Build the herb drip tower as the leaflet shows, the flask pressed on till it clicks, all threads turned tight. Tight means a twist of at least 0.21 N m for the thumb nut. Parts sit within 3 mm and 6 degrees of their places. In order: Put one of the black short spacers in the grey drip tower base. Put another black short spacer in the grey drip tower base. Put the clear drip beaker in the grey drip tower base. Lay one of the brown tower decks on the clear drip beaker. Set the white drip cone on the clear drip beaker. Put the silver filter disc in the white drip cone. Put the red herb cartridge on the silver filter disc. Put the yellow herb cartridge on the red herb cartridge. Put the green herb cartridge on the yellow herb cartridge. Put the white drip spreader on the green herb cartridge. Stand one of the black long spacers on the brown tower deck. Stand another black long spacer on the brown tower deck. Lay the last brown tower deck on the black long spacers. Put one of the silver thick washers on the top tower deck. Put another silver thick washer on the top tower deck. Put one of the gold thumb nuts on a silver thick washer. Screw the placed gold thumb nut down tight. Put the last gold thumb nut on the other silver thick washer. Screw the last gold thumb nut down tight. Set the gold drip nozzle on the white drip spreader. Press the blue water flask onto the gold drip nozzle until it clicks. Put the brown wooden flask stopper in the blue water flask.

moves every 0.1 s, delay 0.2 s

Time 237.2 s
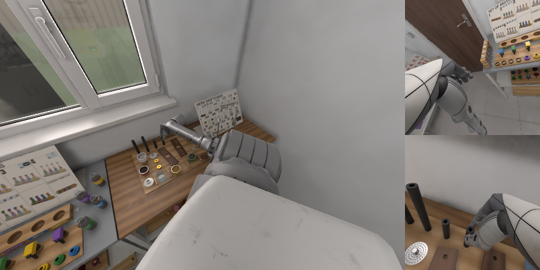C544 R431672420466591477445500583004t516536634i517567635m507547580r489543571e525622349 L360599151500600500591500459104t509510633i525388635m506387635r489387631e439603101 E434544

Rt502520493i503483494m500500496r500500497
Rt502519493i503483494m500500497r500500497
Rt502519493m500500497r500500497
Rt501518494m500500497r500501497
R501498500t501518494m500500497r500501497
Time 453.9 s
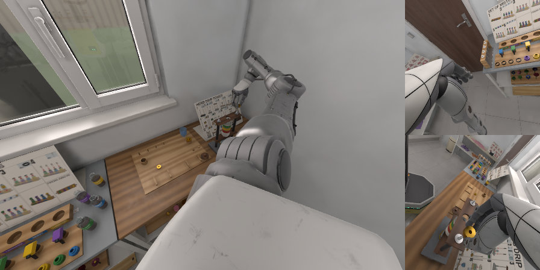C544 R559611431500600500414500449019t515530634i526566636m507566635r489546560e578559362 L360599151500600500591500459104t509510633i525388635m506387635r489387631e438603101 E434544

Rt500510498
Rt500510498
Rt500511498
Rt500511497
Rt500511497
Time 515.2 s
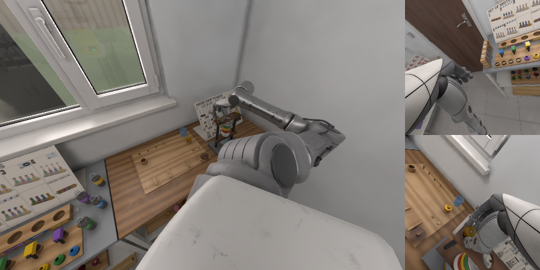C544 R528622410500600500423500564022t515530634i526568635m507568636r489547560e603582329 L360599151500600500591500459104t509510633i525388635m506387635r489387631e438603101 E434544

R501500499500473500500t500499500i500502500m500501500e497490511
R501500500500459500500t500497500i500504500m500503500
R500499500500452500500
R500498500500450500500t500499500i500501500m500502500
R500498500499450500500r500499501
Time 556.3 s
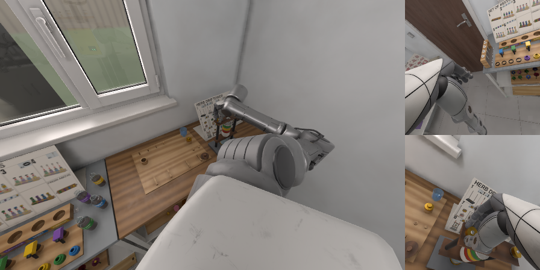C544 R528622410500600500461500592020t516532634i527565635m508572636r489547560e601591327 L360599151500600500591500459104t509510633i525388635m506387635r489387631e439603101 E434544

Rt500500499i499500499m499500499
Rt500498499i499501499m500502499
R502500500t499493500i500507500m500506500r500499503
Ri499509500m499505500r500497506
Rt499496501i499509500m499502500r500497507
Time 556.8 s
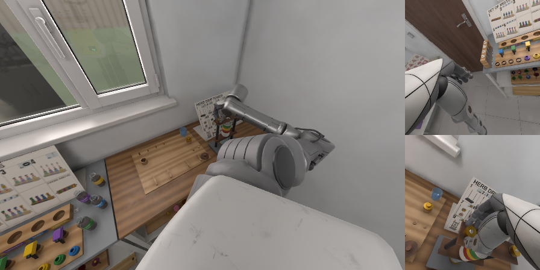C544 R528622410500600500461500592030t515528633i527571635m508576635r489546562e600591327 L360599151500600500591500459104t509510633i525388635m506387635r489387631e438603101 E434544

R501499500500499500500i499503501m499499500r500498506
Rr500500504
Ri500498500m500499500r500500503
hold
R500498499
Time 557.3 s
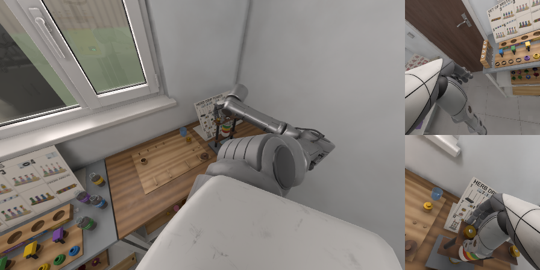C544 R528622410500600500461500592034t514525634i526576635m507576635r489544571e600591327 L360599151500600500591500459104t509510633i525388635m506387635r489387631e438603101 E434544

R500489499
R498478500t500498500i500503500m500502500
R488471503500502500500t499495500i500506500m500506500
R475473507500504500500t499492500i500509500m500509500
R464493511500508500500t499493500
R460518512500512500500m500504500
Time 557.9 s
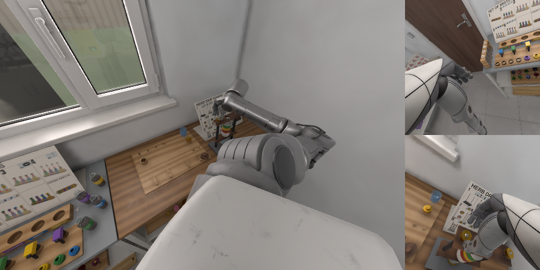C544 R522612412500600500463500593045t514520634i526582635m507582635r489543571e598587334 L359599151500600500591500459104t509510633i525388635m506387635r489387631e438603101 E434544

R461535511500515500500
R465542510500515500500
R468545509500515500500
R469546508501514500500
R468546508501514500500
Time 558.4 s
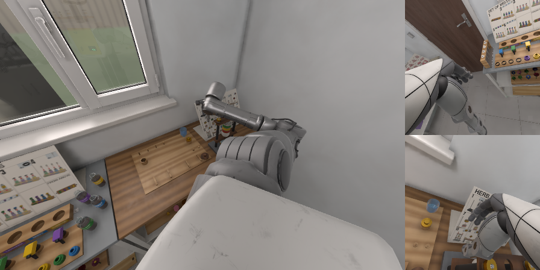C544 R505626417500600499484501599053t513516634i526585635m507586635r489543571e581596346 L360599151500600500591500459104t509510633i525388635m506387635r489387631e439603101 E434544

R468546508501513501500
R468546508500511501500e460527505
R469546508500508500500
R471544508501506500500
R473540507501504501500
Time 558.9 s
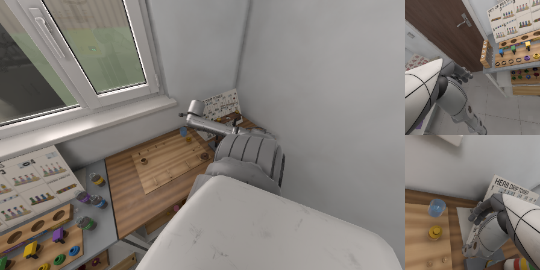C544 R488652422501600499508501600053t513516634i526585635m507586635r489543571e561610350 L360599151500600500591500459104t509510633i525388635m506387635r489387631e439603101 E434544

R479532505501503501500
R486523503
R493512501
hold
hold
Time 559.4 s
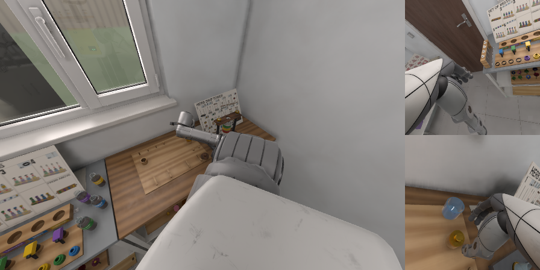C544 R478666425500600500512500599053t513516634i526585635m507586635r489543571e549617349 L360599151500600500591500459104t509510633i525388635m506387635r489387631e439603101 E434544

hold
R501510499
R501519499
R501523499e496505496
R501520500
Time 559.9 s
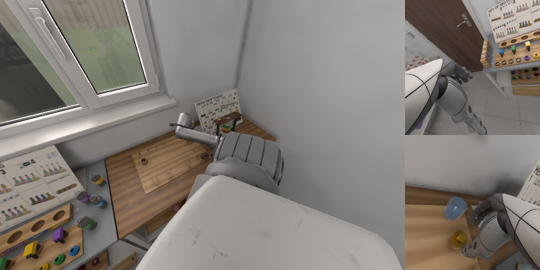C544 R478670425500600500512500599053t513516634i526585635m507586635r489543571e548618348 L360599151500600500591500459104t509510633i525388635m506387635r489387631e439603101 E434544

R501517500
R501514499t500503500i500499500m500498500
R501510499t501506500i500495500m500495500
R501505499m500495500
Rt501504500i500496500m500495500
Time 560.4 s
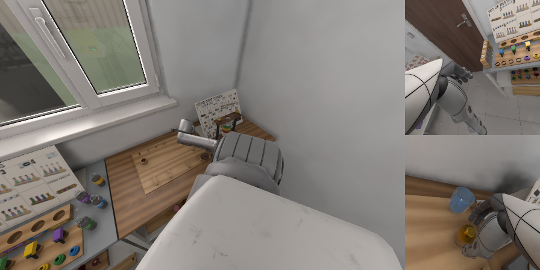C544 R478679425500600500512500599050t513518634i526585635m507585635r489543571e546621346 L360599151500600500591500459104t509510633i525388635m506387635r489387631e439603101 E434544

Rt501504500i500496500m500495500
Ri500496500m500495500
Rt500499500i500496500m500495500
Rt500501500i499500500m500499500
Rt501508499i499498500m500498499r500500499
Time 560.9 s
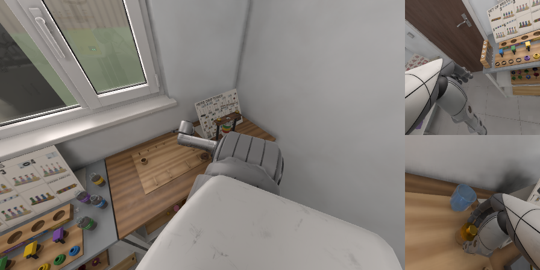C544 R478680425500600500512500599038t514522634i526577635m507576636r489543571e546621346 L360599151500600500591500459104t509510633i525388635m506387635r489387631e439603101 E434544

Rt501515497i499496499m500496498r500500497
Rt501518496i499492499m500493498
Rt501516496i499492498r500500497
Rt501516496i499490498m500491497r500500497
Rt501516496r500500497
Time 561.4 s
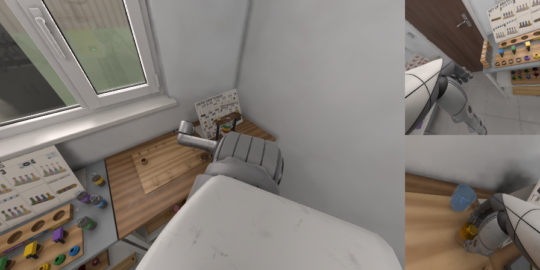C544 R478680425500600500512500599035t514525634i525577635m507576635r489544568e546621346 L360599151500600500591500459104t509510633i525388635m506387635r489387631e439603101 E434544

Rt501516496r500500497
R500498500t501517496i499491498r500501497
R500491500t501517496m499492498r500501497
R501482499t501517496
R501474499t501517496r500501498
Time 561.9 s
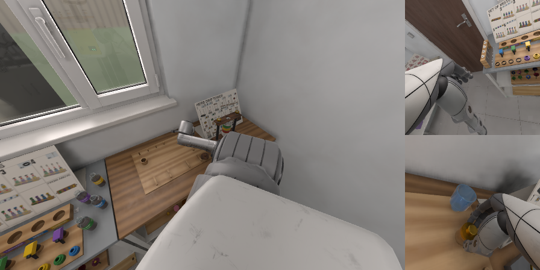C544 R478679425500600500512500599035t514525634i526577635m507575635r489544563e546621346 L360599151500600500591500459104t509510633i525388635m506387635r489387631e439603101 E434544

R501469499500499500500t501517496
R500459500500498500500t501517496r500501499e508485512
R502451500500497500500t501517496r500501499e510481515
R507447500499495500500t501517496e516478514
R515447498499492500500t501517496e523476511
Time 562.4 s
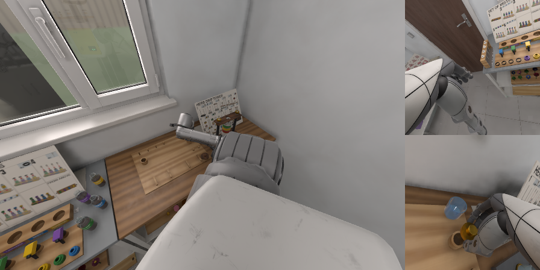C544 R478661425500600501510499599035t514525634i526577635m506575635r489546560e551615350 L360599151500600500591500459104t509510633i525388635m506387635r489387631e439603101 E434544

R524449498500489500500t501517496e532472507
R531452497500488500500t501517496
R537456497499487500500t500517496
R540458497499486500500t500517496
R541460497500486500500t500517496
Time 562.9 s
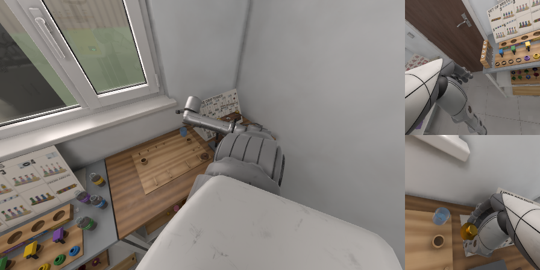C544 R492635424500600500489500599035t514525634i525577635m506575635r489546560e568602352 L360599151500600500591500459104t509510633i525388635m506387635r489387631e439603101 E434544

R541460497500486500500t500517496
R541460497500486499500t500517496
R541460497500487499500t500517496
R542461497500487500500t500517496
R543464497499487500500t500517496
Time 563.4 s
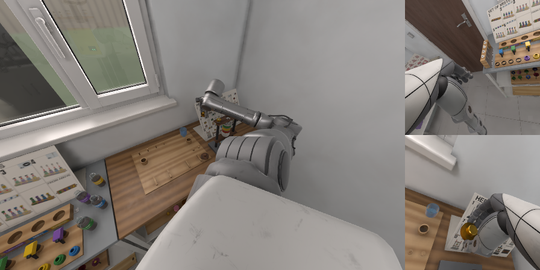C544 R510617423500600501467499595035t514525634i525577635m506575635r489546560e587588346 L360599151500600500591500459104t509510633i525388635m506387635r489387631e439603101 E434544

R547472497499487500500t500517496
R551484496500489500500t500517496
R550501496500492500500t500517496
R544513497500494500500t500517496
R532518498t500517496
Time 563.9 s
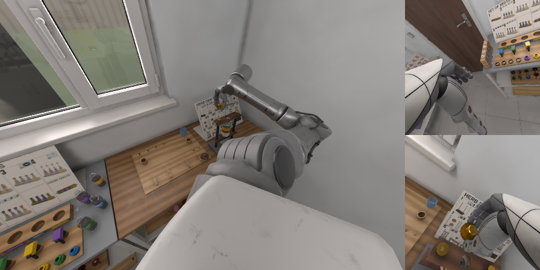C544 R534607421500600501449499586035t514525634i525577635m506575635r489546560e600582334 L360599151500600500591500459104t509510633i525388635m506387635r489387631e438603101 E434544

R520515498499499500500t500517496
R510509498t500517496
R504503499500500499500t500517496
Rt499517496
R500498499t499516496
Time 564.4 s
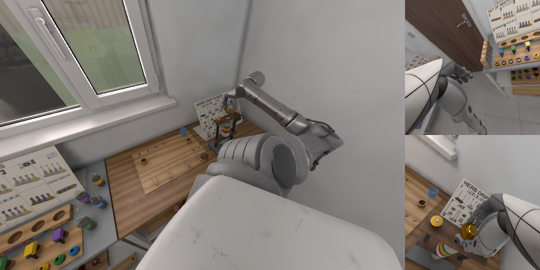C544 R544613421500600500446500584035t514525634i525577635m506575635r489546560e603584328 L360599151500600500591500459104t509510633i525388635m506387635r489387631e438603101 E434544

Rt499516496
Rt499517496
R501503499t499517496
R501511499501500501500t499517496
R501516499t499516496
R501515499t499516496
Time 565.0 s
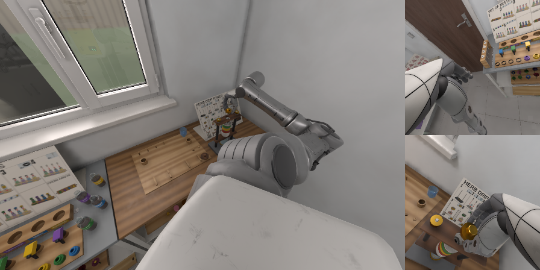C544 R544615421500600500446500584035t514525634i525577635m506575635r489546560e603585327 L360599151500600500591500459104t509510633i525388635m506387635r489387631e438603101 E434544

R501512499t499516496
R501510499t499517496
R501508499t499517496
R500506499t499516496
R500505499t499516496
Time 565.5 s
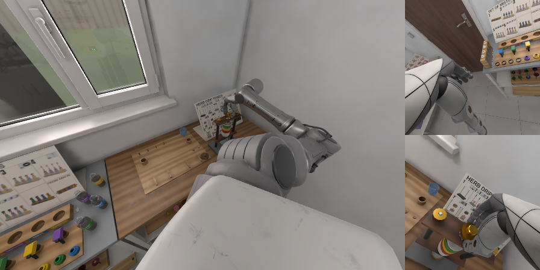C544 R544622421499600501446499584035t514525634i525577635m506575635r489546560e602589326 L360599151500600500591500459104t509510633i525388635m506387635r489387631e438603101 E434544

Rt499516496
Rt499516496
Rt499516496
Rt498516496
Rt498516496
Rt498516496
Rt498516496
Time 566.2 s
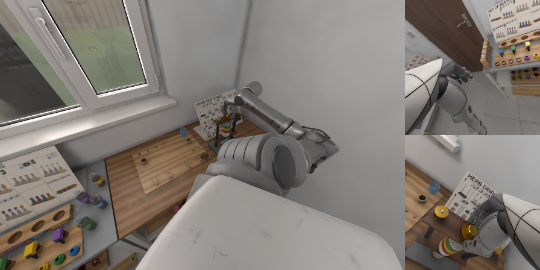C544 R544624421499600501446499584035t514525634i525577635m506575635r489546560e602590325 L360599151500600500591500459104t509510633i525388635m506387635r489387631e438603101 E434544

Rt498516496m501492497
Rt498516496
Rt498516496
Rt498517496
Rt498515497i499492499m499493498
Rt499507499i500497499m500497499
Rt500500499i500501500m501500500
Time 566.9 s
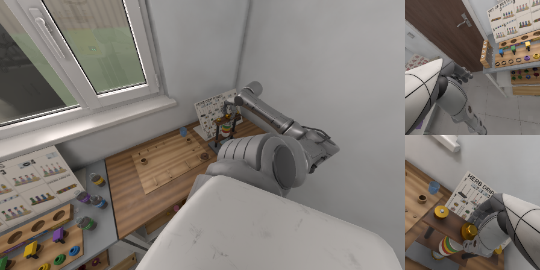C544 R544624421499600501446499584035t514525634i526576635m507575635r489546560e602590325 L360599151500600500591500459104t509510633i525388635m506387635r489387631e438603101 E434544

Rt500500499m500501500
Rt500499500i500501500m500501500
Ri500501500m500501500
Rt500499500i500502500m500502500
Rt499496500i500505500m500506500r500499502
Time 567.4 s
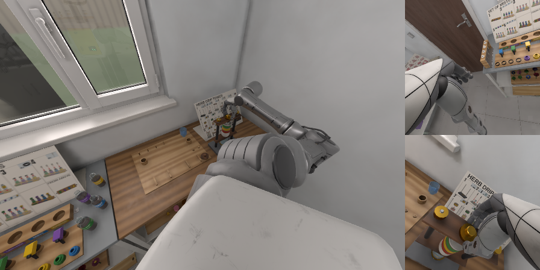C544 R544623421499600501446499584040t514522634i526579635m508577635r489546560e602590325 L360599151500600500591500459104t509510633i525388635m506387635r489387631e438603101 E434544

Rt499494500i500507500m500508500r500499505
Rm499506500r500499506
Rr500499506
Rr500499505
Rr500499504
Rr500499503
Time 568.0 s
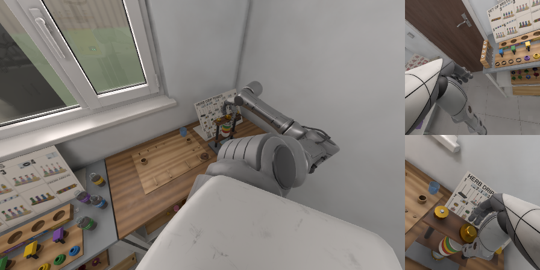C544 R544624421499600501446499584052t513517634i526585635m507585635r489544568e602590325 L360599151500600500591500459104t509510633i525388635m506387635r489387631e438603101 E434544

hold
hold
R501499500
R501492500
R500481499t500499500m500501500
R492471501500499501500t499496500i500504500m500504500
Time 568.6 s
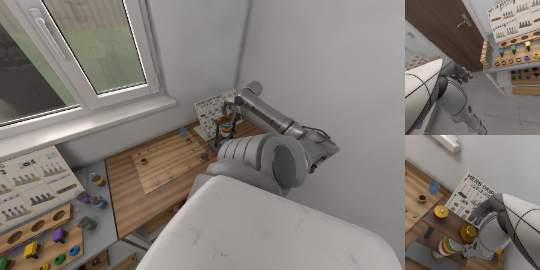C544 R544622421499600501446499584053t513516634i526585635m507585635r489543571e602589325 L360599151500600500591500459104t509510633i525388635m506387635r489387631e438603101 E434544

R480467505t499493500i500507500m500507500
R465474509500499500500
R454487513500498500500
R449502515500497500500
R448512515500496500500
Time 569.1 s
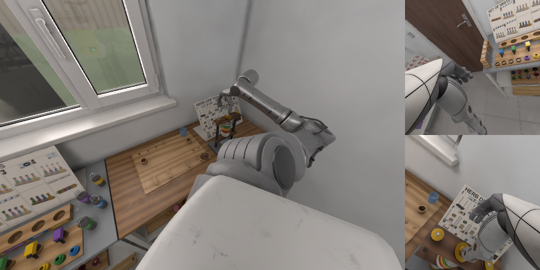C544 R528611425499600501444499583066t512510634i526592635m507592635r489543571e598584336 L360599151500600500591500459104t509510633i525388635m506387635r489387631e438603101 E434544

R450518513500496500500
R451522512500495500500
R451523512501495500500
R451523513501495500500
R452526513501496500500
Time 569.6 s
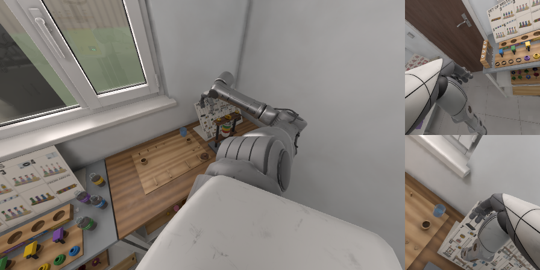C544 R505620432500600500438500579067t512509634i526592635m507592635r489543571e583585351 L360599151500600500591500459104t509510633i525388635m506387635r489387631e439603101 E434544

R454528513501496501500
R457533511501497501500
R461538509501497501500
R465543508
R468545508
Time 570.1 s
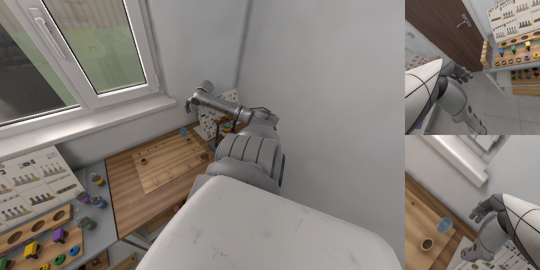C544 R482636438500600499433501574067t512509634i526592635m507592635r489543571e564592360 L360599151500600500591500459104t509510633i525388635m506387635r489387631e439603101 E434544

R471545507501499501500
R474544506
R480537504
R486527502501500500500
R492516500
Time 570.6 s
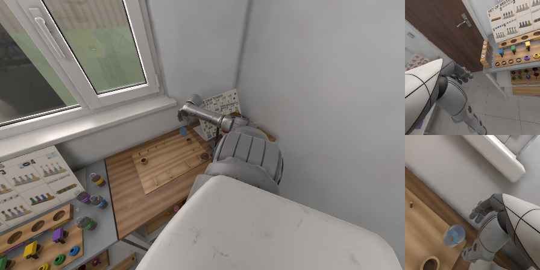C544 R467659443500600499432501573067t512509634i526592635m507592635r489543571e547603361 L360599151500600500591500459104t509510633i525388635m506387635r489387631e439603101 E434544

hold
hold
hold
R500508499
R500515499
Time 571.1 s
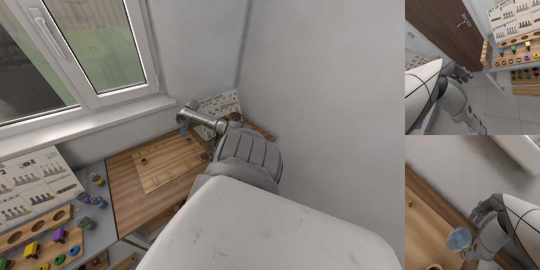C544 R466662443500600500432500573067t512509634i526592635m507592635r489543571e544605361 L360599151500600500591500459104t509510633i525388635m506387635r489387631e439603101 E434544

R500519499
R501517500
R501516499
R501514499
R501513499
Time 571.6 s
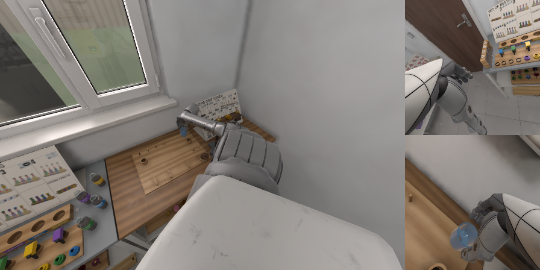C544 R466671443500600500432500573067t512509634i526592635m507592635r489543571e541608359 L360599151500600500591500459104t509510633i525388635m506387635r489387631e439603101 E434544

R500511499t501504500i500498500m500498500
R501508499t501507500i500494500m500495500
R501504500m500495500
Rt501505500i500495500m500495500
Rt501504500i500495500m500495500
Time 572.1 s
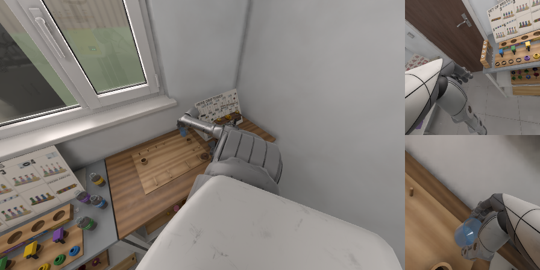C544 R466676443500600500432500573055t513516634i526587635m507588635r489543571e539610358 L360599151500600500591500459104t509510633i525388635m506387635r489387631e439603101 E434544

Ri500495500m500495500
Rt500498500i499500500m500495500
Rt500504500i499499500m500499500
Rt501512499i499496500m500497499r500501497
Rt501519497i500492499m500494498r500500497
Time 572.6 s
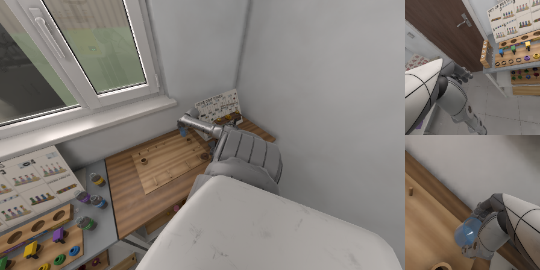C544 R466676443500600500432500573051t513516634i525584635m507584636r489543571e539610358 L360599151500600500591500459104t509510633i525388635m506387635r489387631e439603101 E434544

Rt501517497i500491499m500493498r500500497
Rt501517497i499489499m500490498r500500497
Rt501517498r500500497
Rt501517497r500500497
Rt501518497m500491498r500501497
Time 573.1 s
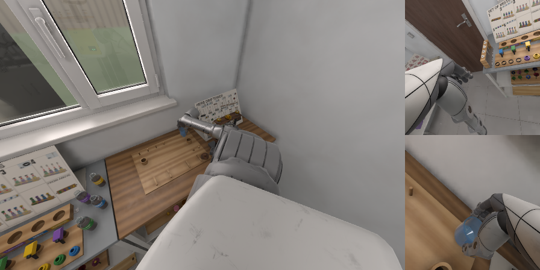C544 R466676443500600500432500573049t513518634i526583636m507583635r489544566e539610358 L360599151500600500591500459104t509510633i525388635m506387635r489387631e439603101 E434544

R501497499t501518497i499491498m500492498r500501497
R501490499t501518497r500501497
R501481499t501519497r500501498
R501475499t501518497r500501498
R503471498t501518497r500501499
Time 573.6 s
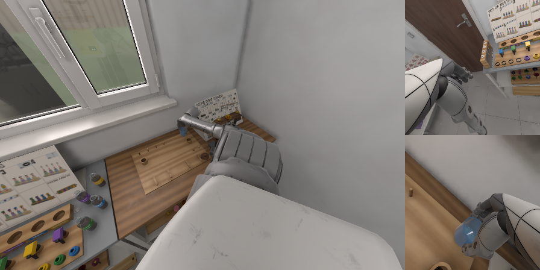C544 R466671443500600500432500574049t513518634i526583635m507583635r489545561e540609359 L360599151500600500591500459104t509510633i525388635m506387635r489387631e439603101 E434544

R509465497t501518497
R516458495500501500500t501518497r500501500
R522451494500502500500t501518497
R527449492499503500500t501518497
R531449490499504500500t501518497
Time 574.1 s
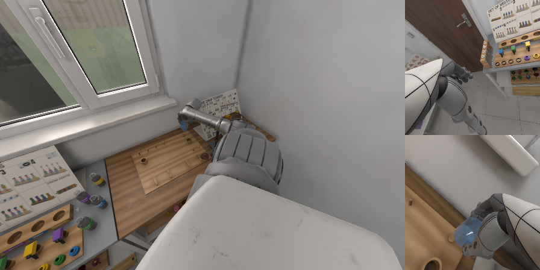C544 R473651441500600501434499575049t513518634i526583635m507583635r489547560e551602360 L360599151500600500591500459104t509510633i525388635m506387635r489387631e439603101 E434544

R533452490499506500500t502518497
R536454489499509500500t502519497
R539457488499511500500t502519497
R542460487499513500500t502518497
R545462487499514499500t502518497
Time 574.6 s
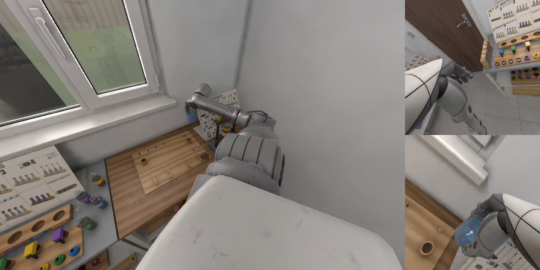C544 R488630436500600501443499582049t513518634i526583635m507583635r489547560e570591357 L360599151500600500591500459104t509510633i525388635m506387635r489387631e439603101 E434544

R545463487499515499500t502518497
R545464487499515499500t502519497
R545465486499515499500t502519497
R547466486499515499500t502518497
R549469486499514500500t502518497e524491482
